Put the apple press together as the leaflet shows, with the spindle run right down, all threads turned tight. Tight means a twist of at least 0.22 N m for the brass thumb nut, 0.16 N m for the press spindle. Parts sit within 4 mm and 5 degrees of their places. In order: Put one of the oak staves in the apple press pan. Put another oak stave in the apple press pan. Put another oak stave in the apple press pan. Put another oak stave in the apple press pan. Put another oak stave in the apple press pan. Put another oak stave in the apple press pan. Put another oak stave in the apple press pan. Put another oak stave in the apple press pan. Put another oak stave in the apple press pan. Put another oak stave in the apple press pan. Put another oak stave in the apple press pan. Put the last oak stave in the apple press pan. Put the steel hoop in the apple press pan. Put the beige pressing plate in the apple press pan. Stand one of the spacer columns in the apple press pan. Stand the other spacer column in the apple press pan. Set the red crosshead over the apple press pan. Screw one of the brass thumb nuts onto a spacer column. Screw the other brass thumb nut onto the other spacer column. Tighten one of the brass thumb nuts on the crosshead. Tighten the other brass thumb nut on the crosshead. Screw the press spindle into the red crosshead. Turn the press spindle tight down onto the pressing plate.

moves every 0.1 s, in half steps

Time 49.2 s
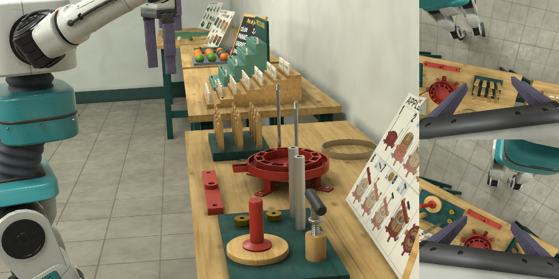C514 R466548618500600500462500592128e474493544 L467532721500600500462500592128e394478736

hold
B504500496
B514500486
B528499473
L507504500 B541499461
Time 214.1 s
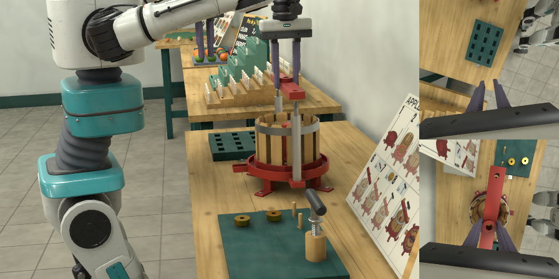C514 R545567640500600500400500495038e519502569 L493560760500600500414500449025e421513768

hold
hold
R500502500
R499506498499498498500
R497508499
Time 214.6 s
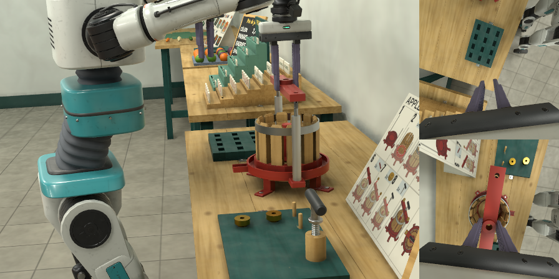C514 R545569640501600500400501494038e519502569 L493560760500600500414500449025e421513768

R498508501
R500508500
R500510500
R499516498
R499520498
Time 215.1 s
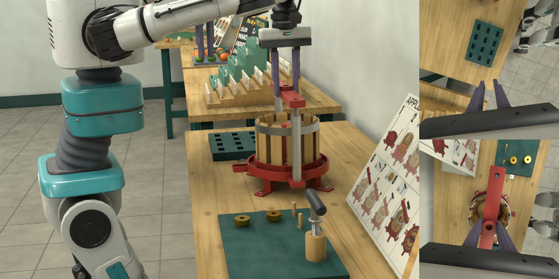C514 R545573640501600500400501494038e520504569 L493560760500600500414500449025e421513768

R500522500
R498522501
R498516501
R500510500
hold
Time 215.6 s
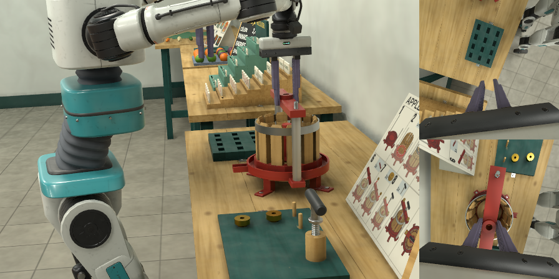C514 R545578640501600500400501494038e520507569 L493560760500600500414500449025e421513768

hold
hold
R500502500500500500518
hold
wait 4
R500494500
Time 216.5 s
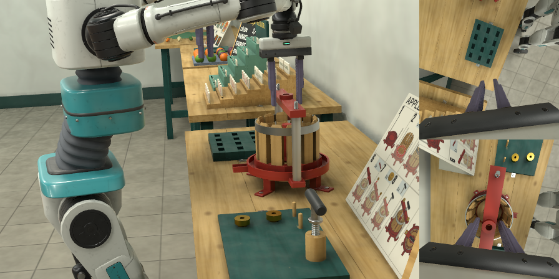C514 R545579640501600500400501494056e520507569 L493560760500600500414500449025e421513768

R500482500e496486498
R495464496500498500500e494476494
R488448489500496500500e492472488
R476454475500492500500
R458474458500484500500
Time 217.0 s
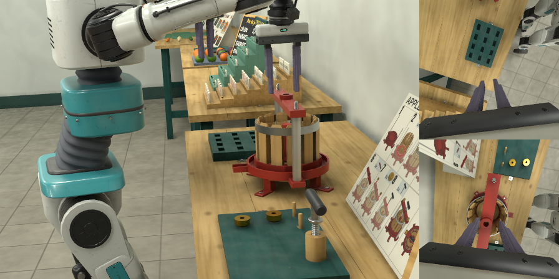C514 R542569637501600500400501491056e519502565 L493560760500600500414500449025e421513768

R446490444500480500500
R438500436499476503500
R436508429499474503500
R437516424498472501500e470508419
R445528417498468501500
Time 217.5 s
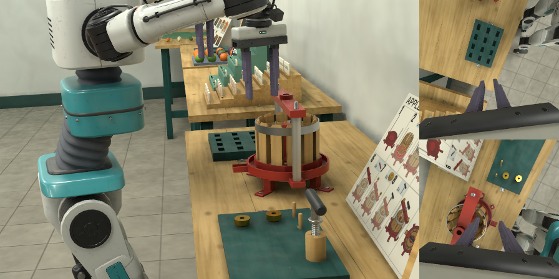C514 R526570619501600501405501468056e513503544 L493560760500600500414500449025e421513768

R459542412499466503500
R476556413499466503500
R491564417498468501500
R501570422498470501500
R510572424498470501500
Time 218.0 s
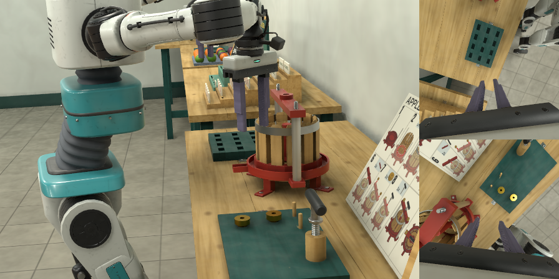C514 R520585596501600501420501440056e500514523 L493560760500600500414500449025e421513768

R516574427498470501500
R521576431497472499500
R522578432499472498500
R523580434500472500500
R521578441500472500500
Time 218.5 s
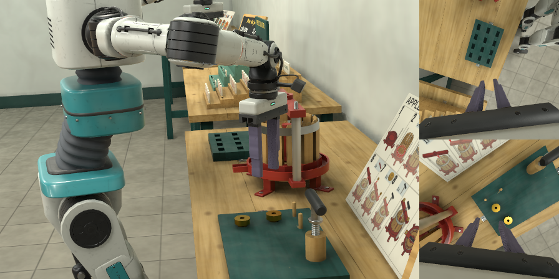C514 R525607576499600500440500420056e489522513 L493560760500600500414500449025e421513768

R516574451499474498500
R510562465499480498500e495506496
R507544481499486498500e502500499
R504524495
R502508499500498500500
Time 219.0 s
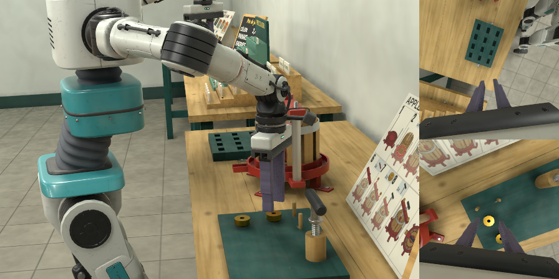C514 R528622568500600500454500411056e488524512 L493560760500600500414500449025e421513768

hold
hold
hold
R500508500
R501516502
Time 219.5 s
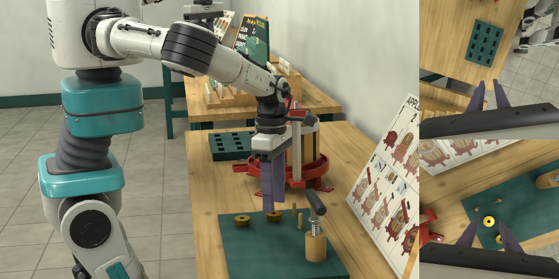C514 R528622568500600500454500411056e488525512 L493560760500600500414500449025e421513768

R501526502
R500532500
R500528500
R500518500
R500510500
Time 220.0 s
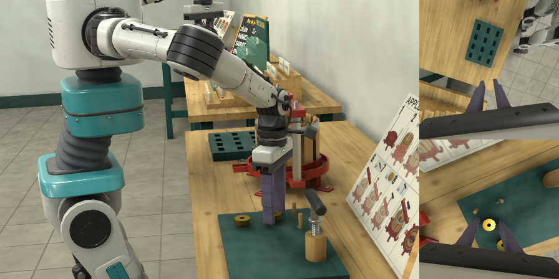C514 R528629568499600500454500411056e490526514 L493560760500600500414500449025e421513768

hold
hold
hold
R500498500502500499460
R500498500502500499460
R500500500500500500460
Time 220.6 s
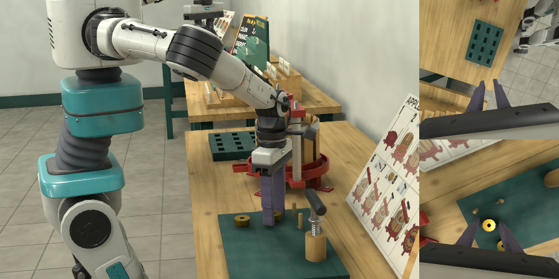C514 R528630568500600500454500411056e490526514 L493560760500600500414500449025e421513768

hold
R500500500500500500461
hold
R500494500
R500482500
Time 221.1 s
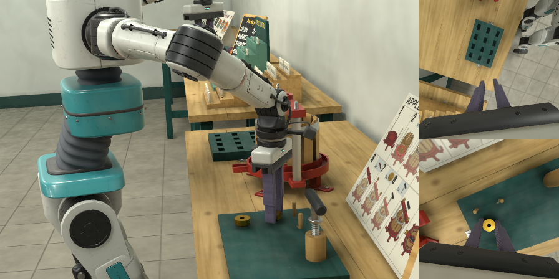C514 R528629568500600500454500411033e490526514 L493560760500600500414500449025e421513768

R499462510500496500500
R498444526500490500500
R497432545498482501500
R496428563498476501500
R496428570500472500500e537476531 Le500500500
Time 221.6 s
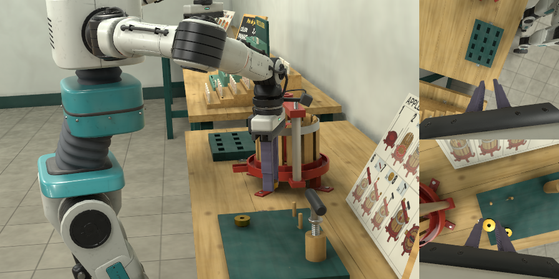C514 R527614577500600500466500406033e492523515 L493560760500600500414500449025e421513768

R495428573500470500500
R495426573500470500500
R494428574501470502500
R495430575501470502500
R498430576500470500500
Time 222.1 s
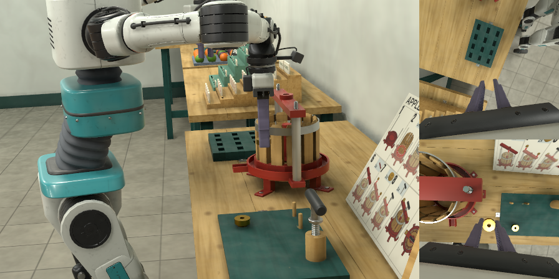C514 R526592600500600500497500400033e504516527 L493560760500600500414500449025e421513768

R501432578500470500500e541462562
R503436580501470502500e537460567
R505440583501468502500
R509444585502468499500
R514450589502468499500
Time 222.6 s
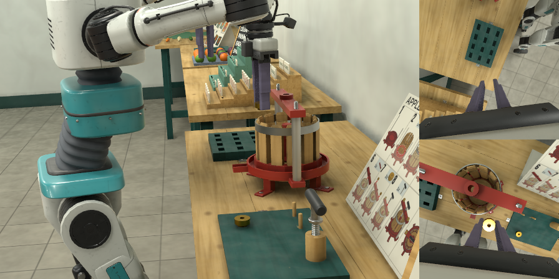C514 R527576621500600500525500403033e514506547 L493560760500600500414500449025e421513768

R518456592502468499500
R521462594502468499500e519478590
R526470593502470499500e514484594
R531476594502470499500e508490595
R534482595502470499500
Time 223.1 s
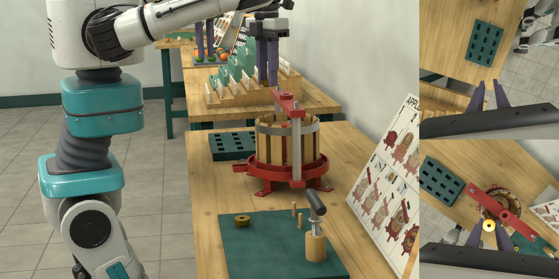C514 R535566649499600500555500417033e520502573 L493560760500600500414500449025e421513768

R535486589501472497500
R531490580501474497500
R529496572502478499500
R527506566502480499500
R520516549501486497500
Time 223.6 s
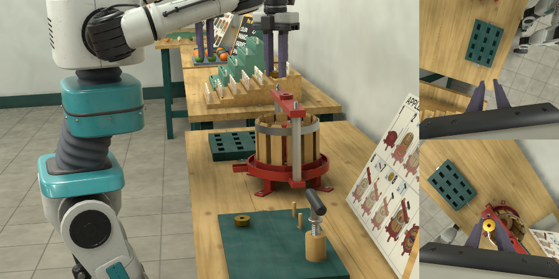C514 R542565670499600500573501431033e517504599 L493560760500600500414500449025e421513768

R513522523502494496500
R507520503
hold
R500502500500500500500
hold
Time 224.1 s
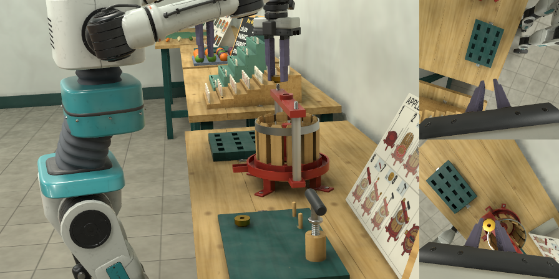C514 R543568672500600501574500432033e517506601 L493560760500600500414500449025e421513768

hold
R502504499
R501508502498500501500
R501512502e497498507
R501514502
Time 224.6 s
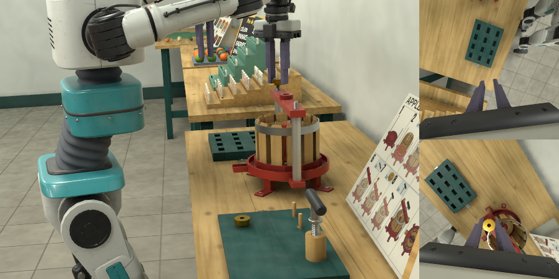C514 R544570672500600500574500432033e516507602 L493560760500600500414500449025e421513768

R500514500
R500516500500506500500
R500510500500544500500
R500504500500582500500
R500504500500598500500e500496500
